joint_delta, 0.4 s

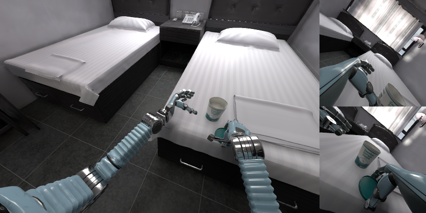R joints 41 17 -11 106 -6 -75 36, 682 -130 17, 0 5 -100, 99 -16 -1, 103, tips 16 46 128, 26 157 128, 7 173 128, -12 159 125, -30 158 100. L joints 40 20 -8 92 31 -19 71, 757 58 110, 31 -93 -21, -95 -32 0, 108, tips 16 -23 126, 25 -155 128, 6 -155 128, -11 -156 123, -27 -154 104. Torso joints 81. Camera 265 31 543, 65 27 -71, 38 -92 0

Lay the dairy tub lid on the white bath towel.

R498499499496497511503497t500500500i500497501m500497502r500500500l500499501 Lt500501501i500499500m500500500r500500500l500498499
